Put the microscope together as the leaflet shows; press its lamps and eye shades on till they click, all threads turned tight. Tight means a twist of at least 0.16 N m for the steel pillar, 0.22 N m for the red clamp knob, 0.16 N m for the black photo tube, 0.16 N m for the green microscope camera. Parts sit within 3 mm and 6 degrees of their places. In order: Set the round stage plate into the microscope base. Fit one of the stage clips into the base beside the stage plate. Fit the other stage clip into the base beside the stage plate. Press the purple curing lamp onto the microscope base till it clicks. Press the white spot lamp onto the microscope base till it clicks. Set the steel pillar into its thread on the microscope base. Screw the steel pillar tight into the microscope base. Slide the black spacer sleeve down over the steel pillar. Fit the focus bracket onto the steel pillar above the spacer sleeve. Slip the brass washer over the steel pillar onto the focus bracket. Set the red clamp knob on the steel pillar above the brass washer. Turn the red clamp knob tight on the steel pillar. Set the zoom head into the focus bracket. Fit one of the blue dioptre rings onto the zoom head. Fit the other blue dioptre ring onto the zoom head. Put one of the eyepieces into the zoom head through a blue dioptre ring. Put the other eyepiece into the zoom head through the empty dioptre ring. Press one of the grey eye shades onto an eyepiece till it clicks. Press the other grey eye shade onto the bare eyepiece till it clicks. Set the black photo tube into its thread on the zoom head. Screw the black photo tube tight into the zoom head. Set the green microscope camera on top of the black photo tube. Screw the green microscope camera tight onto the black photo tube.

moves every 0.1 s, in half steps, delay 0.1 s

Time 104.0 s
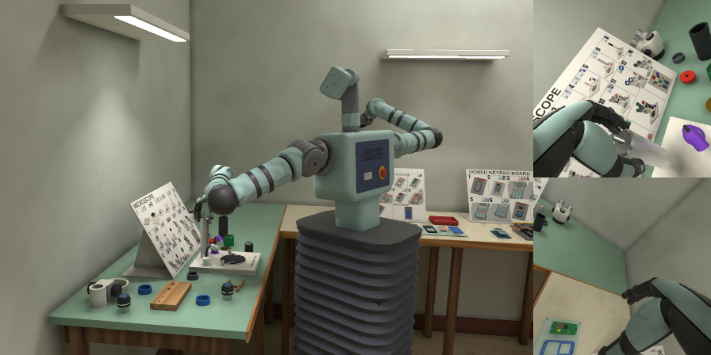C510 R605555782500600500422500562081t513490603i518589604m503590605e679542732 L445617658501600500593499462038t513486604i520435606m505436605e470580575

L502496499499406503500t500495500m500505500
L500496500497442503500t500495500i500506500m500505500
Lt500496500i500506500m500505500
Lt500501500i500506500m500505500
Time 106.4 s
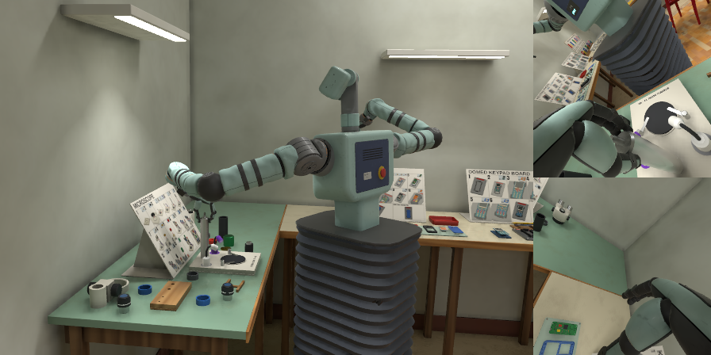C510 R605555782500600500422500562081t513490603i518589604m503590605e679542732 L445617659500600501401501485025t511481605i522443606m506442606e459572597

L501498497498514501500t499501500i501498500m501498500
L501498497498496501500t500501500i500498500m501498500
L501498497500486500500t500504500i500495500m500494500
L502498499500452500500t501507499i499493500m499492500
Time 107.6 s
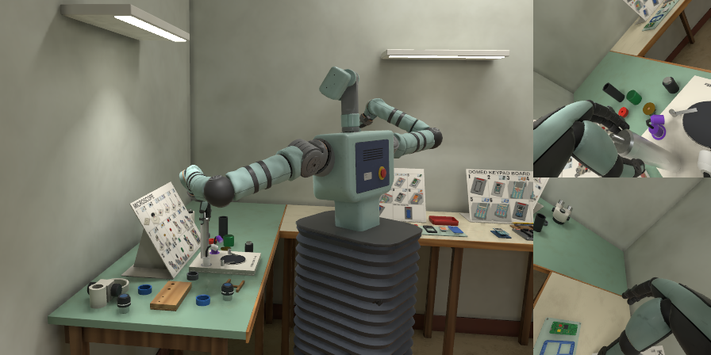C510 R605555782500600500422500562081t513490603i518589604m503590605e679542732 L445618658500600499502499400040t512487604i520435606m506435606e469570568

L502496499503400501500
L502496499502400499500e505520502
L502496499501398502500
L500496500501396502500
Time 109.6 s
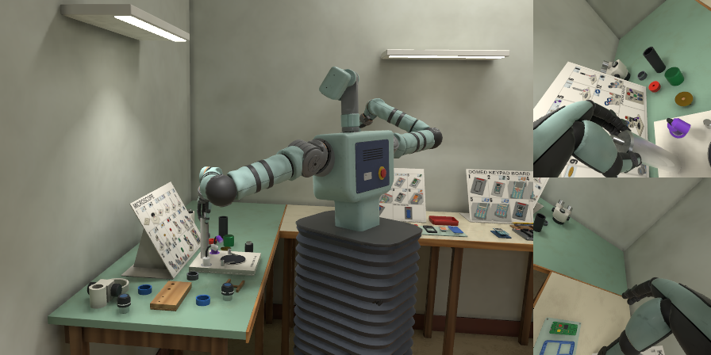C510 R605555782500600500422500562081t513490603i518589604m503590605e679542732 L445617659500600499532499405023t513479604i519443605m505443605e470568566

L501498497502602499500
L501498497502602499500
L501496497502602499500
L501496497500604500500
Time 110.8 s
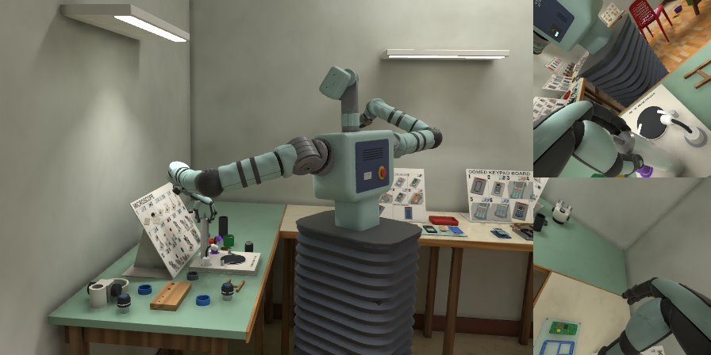C510 R605555782500600500422500562081t513490603i518589604m503590605e679542732 L445617659500600500400500490029t513483605i519440606m505441606e459570598

L501498497500452500500t500506499i500493499m500494499
L501498497500418500500i501496500
L498496496500402500500t500501500i501498500e526516420
L498496496501398502500
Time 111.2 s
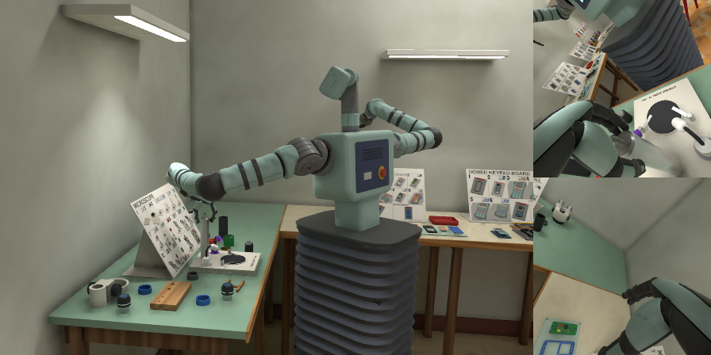C510 R605555782500600500422500562081t513490603i518589604m503590605e679542732 L445617659500600499419500441040t513488604i520435605m505435605e462573587

L498498496501398502500
L499498498502398499500
L499496498503398501500
L501496497503400501500
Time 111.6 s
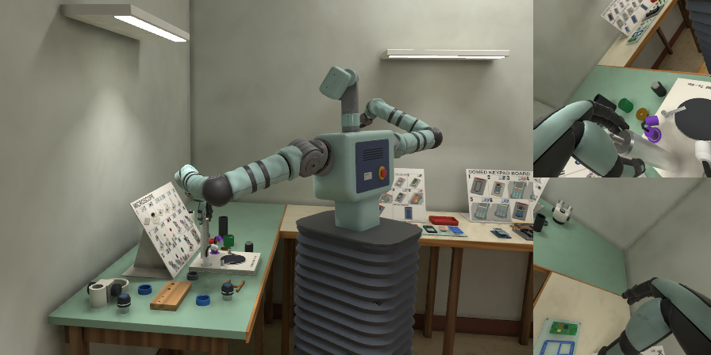C510 R605555782500600500422500562081t513490603i518589604m503590605e679542732 L445618659500600498484498401039t513487604i520435605m505435605e468569571

L504496498503400501500e514478466
L504498498501400502500
L502496499503400501500
L500494500503400501500
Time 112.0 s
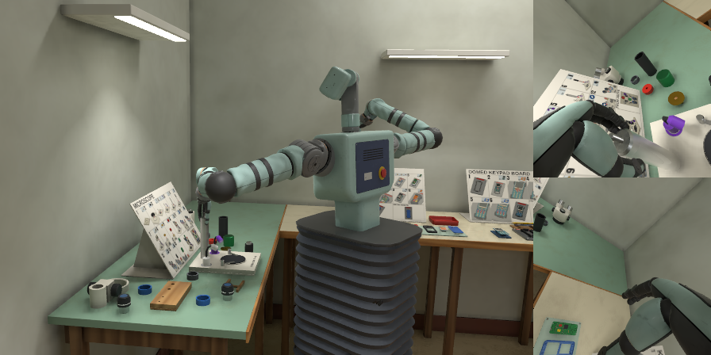C510 R605555782500600500422500562081t513490603i518589604m503590605e679542732 L445618658501600499564498423039t513487604i520435605m505435605e470568567

L500496500501398502500
L499496498499396503500t500497500i500502500m500502500
L501496497499398503500t500495500i500505500m500505500e486552575
L502494499499406503500
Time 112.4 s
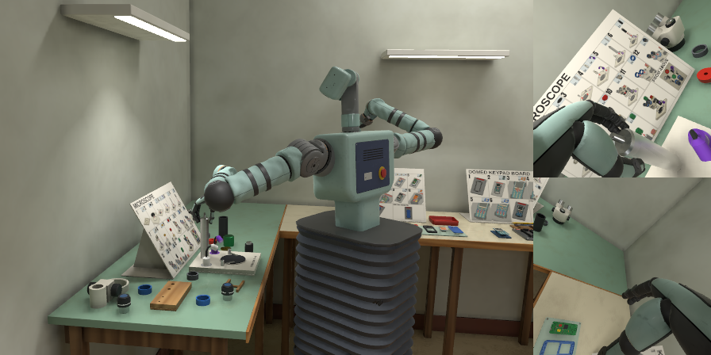C510 R605555782500600500422500562081t513490603i518589604m503590605e679542732 L445618658502600500599498489033t513484604i520438605m505438605e467578578

L501494502500442504500t500496500i500505500m500505500
Lt500496500i500505500m500505500
L501496497t500501500m500505500
Lt501500500i500501500m501500500
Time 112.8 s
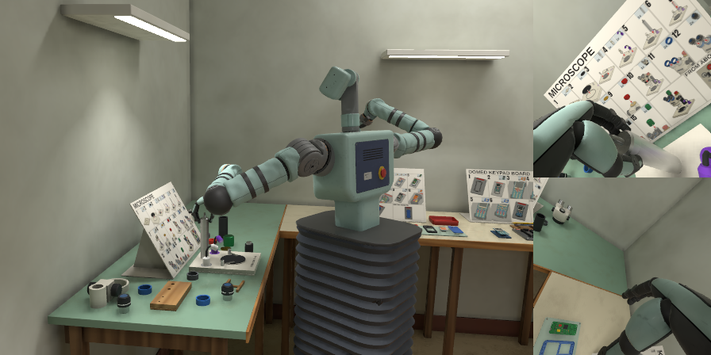C510 R605555782500600500422500562081t513490603i518589604m503590605e679542732 L445617659500600500600500506028t513482604i520441605m505442606e466581585

Lt501485496i499507498m500506497
Lt503471490i498514496m499513494
L501498497500522500500t504463484i498519493m499518492
L501498497499564498500
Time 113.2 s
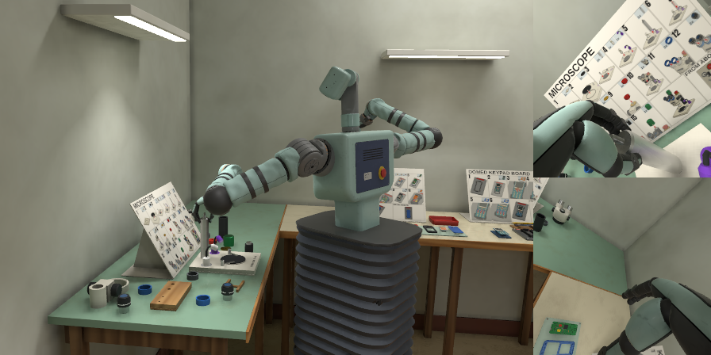C510 R605555782500600500422500562081t513490603i518589604m503590605e679542732 L445618659500600500600500499024t513480604i520443605m505443604e466581583

L501498497499592498500t503464484i497520493m500518493
L501498497502602499500m499518492
L501498497502604499500t504464483
L501498497502604499500
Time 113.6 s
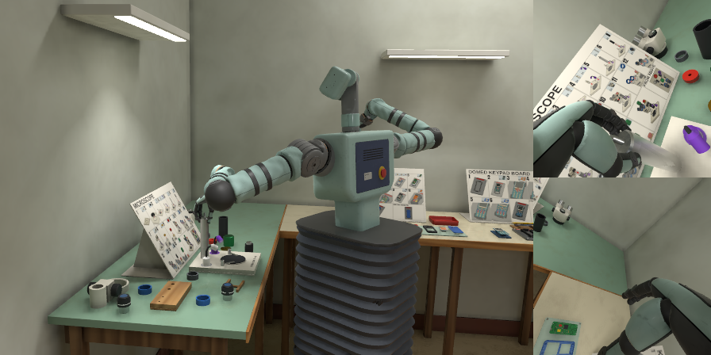C510 R605555782500600500422500562081t513490603i518589604m503590605e679542732 L445618659501600499573499432023t513479604i519442605m503443605e469571569

L499498498502602499500
L499498498502602499500
L499498498502602499500e492504516
L499498498502602499500
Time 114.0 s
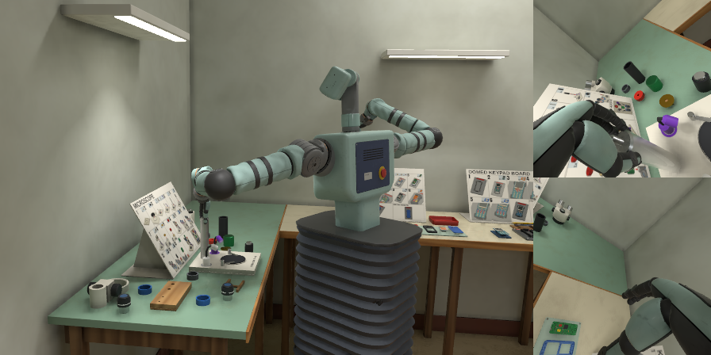C510 R605555782500600500422500562081t513490603i518589604m503590605e679542732 L445618659500600499494499400023t513479604i519442605m503443605e469566568

L499498498502602499500
L500498500501604497500
L502498499501604497500
L502498499500604500500t502465484i498521492m502518492
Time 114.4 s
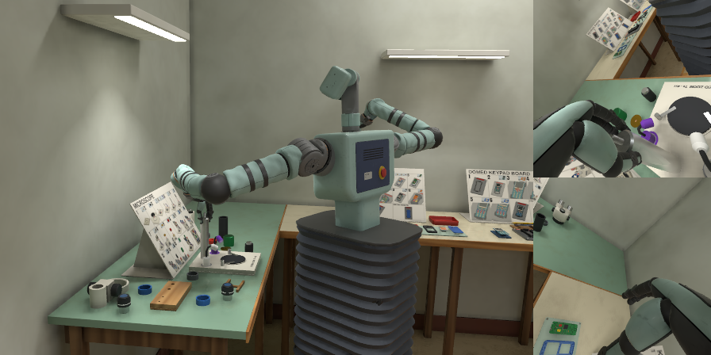C510 R605555782500600500422500562081t513490603i518589604m503590605e679542732 L445618659501600500432500427023t514479604i519442605m503443605e463571581

L503496501500602500500t501481494i499511497m501509497
L504496498500602500500t501500500i501500500m499500500
L502498499500578500500t500501500i500499500m498499500
L502498499498534501500t500501500i500498500m499498500
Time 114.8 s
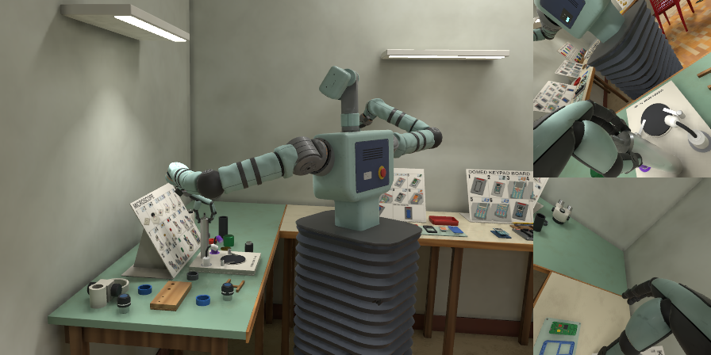C510 R605555782500600500422500562081t513490603i518589604m503590605e679542732 L445618659501600500401501488027t514481604i519441605m502443605e459570598

L502496499498504501500t499501500i499498500m500498500
L501496497500496500500t499501500i500497500m500497500
L501498497500472500500t499506500i500494500m501494500
L502498499500434500500i501496500m502495500
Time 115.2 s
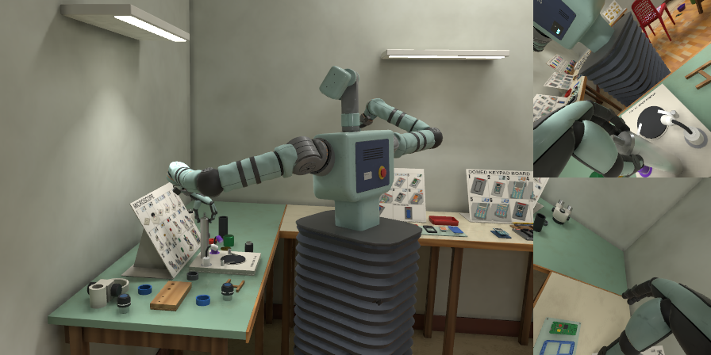C510 R605555782500600500422500562081t513490603i518589604m503590605e679542732 L445618659500600499403500474036t513485604i519436605m503438605e459570597

L501498497500408500500t499504500m502496500
L500498496501400502500t500501500m502498500
L498496496501400502500t500499500
L499496498502398499500
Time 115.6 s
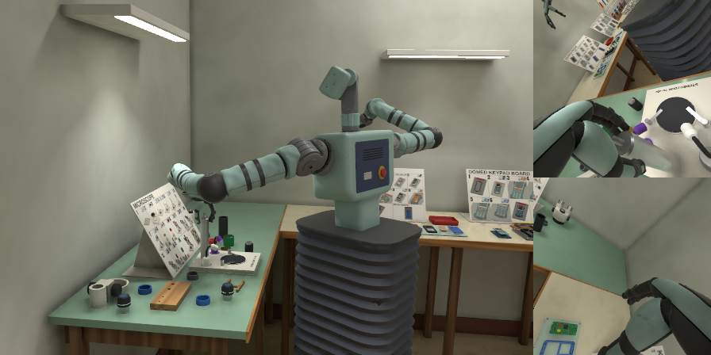C510 R605555782500600500422500562081t513490603i518589604m503590605e679542732 L445618659500600498439499421040t513488604i520435605m505435605e464570580

L499498498502398499500e527484430
L499498498503400501500
L502496499503400501500
L504496498501400502500e512484476
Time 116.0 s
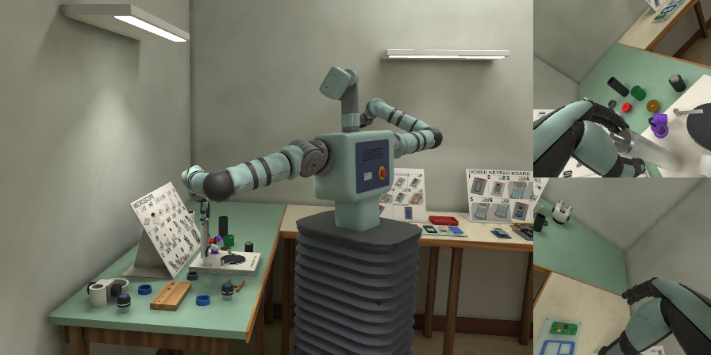C510 R605555782500600500422500562081t513490603i518589604m503590605e679542732 L445618659501600499512498401039t513487604i520435605m505435605e468565567

L504498498501400502500
L502496499503398501500
L500496500501398502500
L499496498501398502500
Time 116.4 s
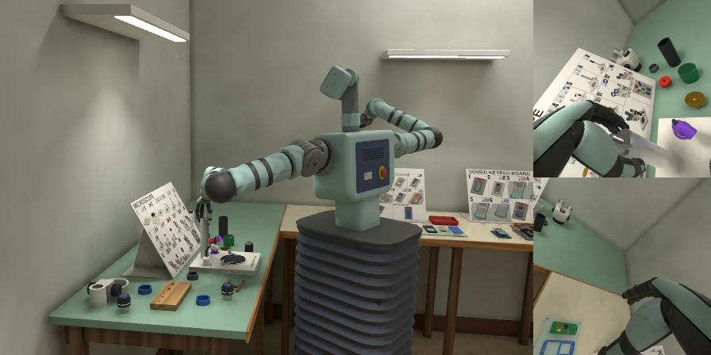C510 R605555782500600500422500562081t513490603i518589604m503590605e679542732 L445618658502600499578498437039t513487604i520435605m505435605e469570570

L500496500499398503500t500495500i500505500m500505500
L502496499499400503500
L502494499499424503500t500495500i500505500
L500494500497464503500t500496500i500505500m500505500
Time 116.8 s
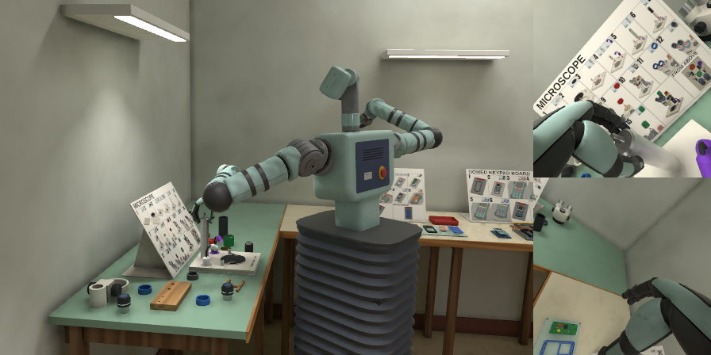C510 R605555782500600500422500562081t513490603i518589604m503590605e679542732 L445618658501600501600499502030t513483604i520440605m505439605e466579583

Lt500496500i500505500m500505500
L501498497t500501500i500503500
Lt501493499i500504499m500502499
Lt502478494i499511497m500509497
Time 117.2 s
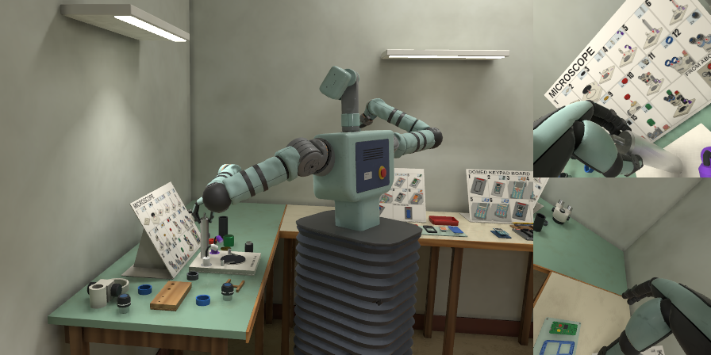C510 R605555782500600500422500562081t513490603i518589604m503590605e679542732 L445617659500600500600500506027t513482605i520442606m505442605e465579585

L501498497500506500500t504465486i498518494m499515493
L501498497500542500500t504462483i497520493m499517492
L501498497502582499500t504462482i497521492m499518492
L501498497502600499500m500518492
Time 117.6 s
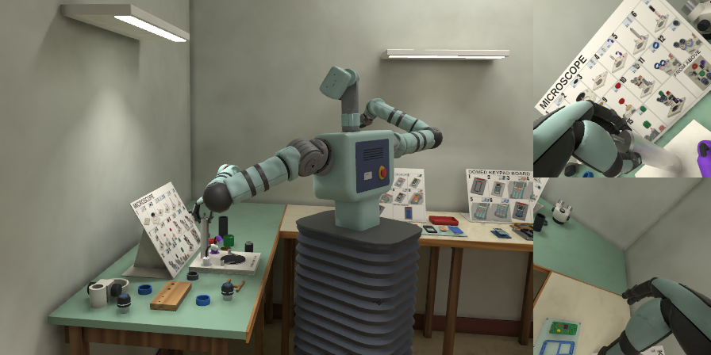C510 R605555782500600500422500562081t513490603i518589604m503590605e679542732 L445618659501600499594499465023t513479604i521443605m504443605e467576577

L499498498500604500500
L500498500502604499500
L502498499502604499500
L502498499502602499500e499468487
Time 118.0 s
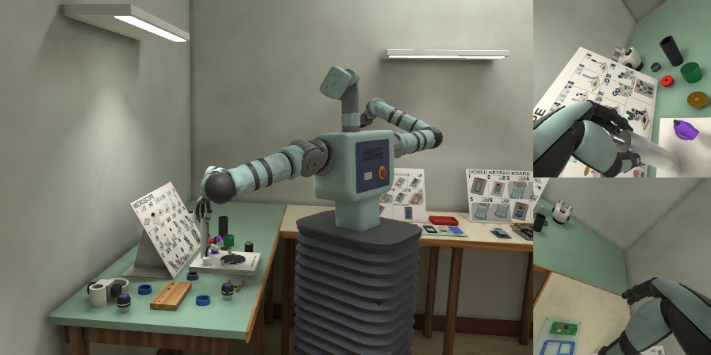C510 R605555782500600500422500562081t513490603i518589604m503590605e679542732 L445618659500600498541499409023t511479604i523444605m505443605e469565567

L500498500502602499500
L499498498502602499500
L500498500502602499500t507463482
L502498499501602497500
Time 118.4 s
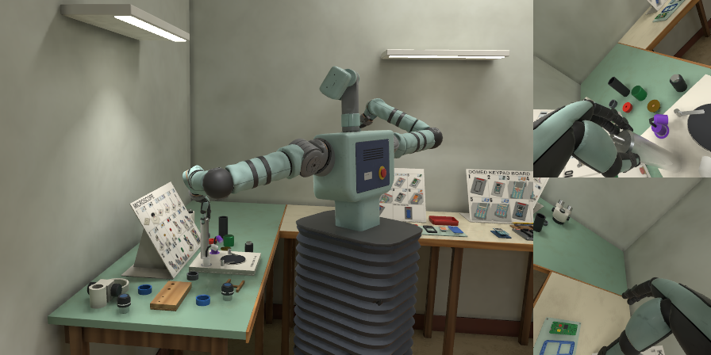C510 R605555782500600500422500562081t513490603i518589604m503590605e679542732 L445618659499600499475499403022t511479604i523444605m505443605e467567572

L502498499501604497500
L504498498500604500500
L504498498500602500500t505471488i496516494m500515494
L504498498500602500500t502489498i498505499m500505499
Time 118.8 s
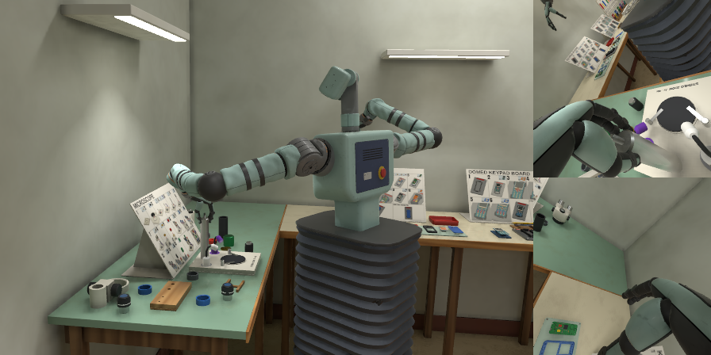C510 R604555782500600500422500562081t513490603i518589604m503590605e679542732 L445618659500600500414500449023t512479604i523444605m505443605e461570588

L504498498500596500500t500501500i500499500m500499500
L502498499498558501500
L502498499498516501500t499500500i501498500m500498500
L501498497498496501500t499501500i500498500m500497500
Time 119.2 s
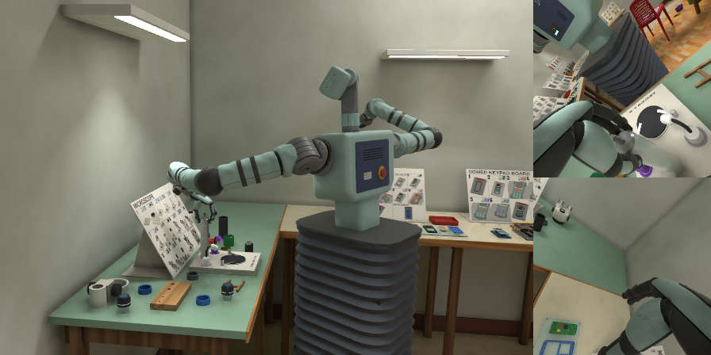C510 R605555782500600500422500562081t513490603i518589604m503590605e679542732 L445618659500600500400500491028t512482605i523442605m505442605e459569598

L501498497500486500500t499505499i500495500m500494500
L501498497500454500500t500507499i499493500m500493500
L501498497500418500500t501505500i498495500m500496500
L501496497500402500500t501501500
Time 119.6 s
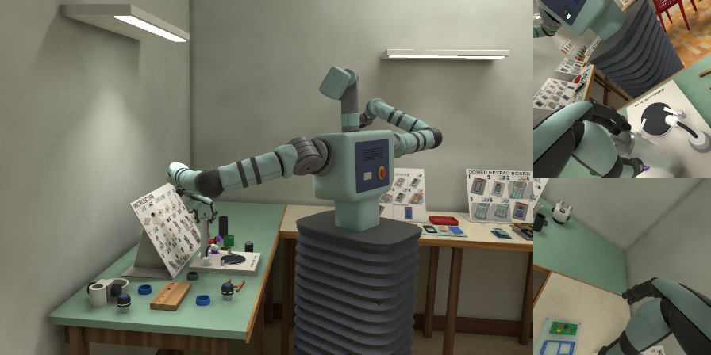C510 R605555782500600500422500562081t513490603i518589604m503590605e679542732 L445618659500600499409500457040t512488604i522436605m505435605e460570591

L498496496502400499500
L498498496502400499500i499500500m501500500
L499498498501398502500
L500496500501398502500e525474435
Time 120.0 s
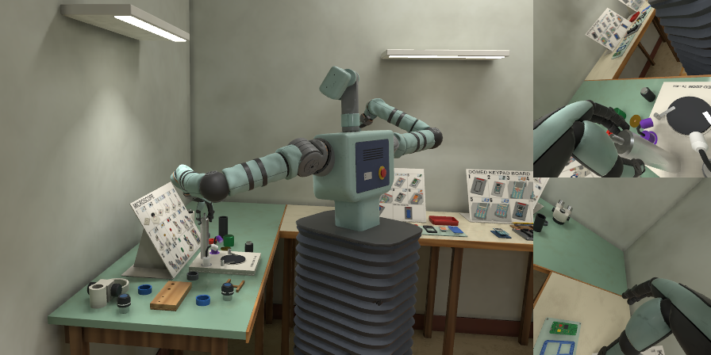C510 R605555782500600500422500562081t513490603i518589604m503590605e679542732 L445618659500600498465498406039t512487604i520435605m505435605e466567574

L502496499503400501500
L504498498503400501500
L504498498502400499500e508494484
L502496499503400501500
